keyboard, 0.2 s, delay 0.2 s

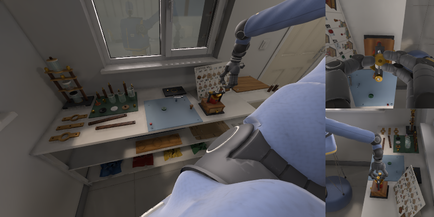R 460 412 716, -1 100 -2, 14 -2 -99, 14, tips 0 -21 158, 15 16 160, -15 15 160. Base. Camera 628, 0 66 75, 100 0 0

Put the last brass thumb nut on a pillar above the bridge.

> f2 s1 x14
